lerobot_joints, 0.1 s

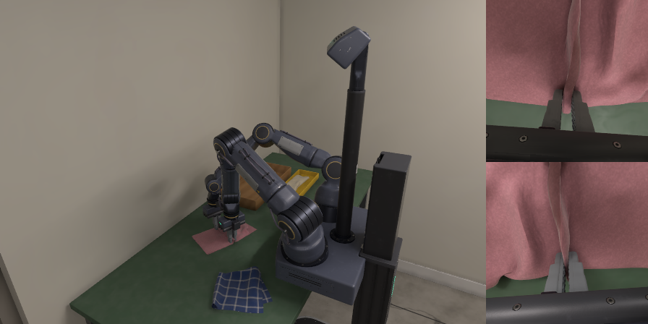R joints -7 74 14 69 -43 52 -112, 549 -20 15, -4 1 -100, 41 91 -1, 4. L joints -22 63 -4 102 -39 25 32, 436 31 16, 4 -2 -100, -41 -91 0, 11. Torso joints 583. Base. Camera -254 1048 922, 48 -78 -40, -86 -51 -4
{"right_j1.pos": -7.2, "right_j2.pos": 74.2, "right_j3.pos": 14.4, "right_j4.pos": 69.4, "right_j5.pos": -42.7, "right_j6.pos": 52.3, "right_j7.pos": -111.8, "right_grip.pos": 4, "left_j1.pos": -22.0, "left_j2.pos": 62.8, "left_j3.pos": -3.9, "left_j4.pos": 101.6, "left_j5.pos": -38.8, "left_j6.pos": 24.8, "left_j7.pos": 31.8, "left_grip.pos": 10, "t1.pos": 583.3, "forward.pos": 0.0, "left.pos": 0.0, "turn_left.pos": 0.0}

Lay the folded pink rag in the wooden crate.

{"right_j1.pos": -7.3, "right_j2.pos": 73.2, "right_j3.pos": 14.7, "right_j4.pos": 70.0, "right_j5.pos": -42.4, "right_j6.pos": 52.8, "right_j7.pos": -111.8, "right_grip.pos": 5, "left_j1.pos": -22.0, "left_j2.pos": 61.6, "left_j3.pos": -3.5, "left_j4.pos": 102.2, "left_j5.pos": -38.4, "left_j6.pos": 25.6, "left_j7.pos": 31.4, "left_grip.pos": 6, "t1.pos": 583.5, "forward.pos": 0.0, "left.pos": 0.1, "turn_left.pos": 0.0}
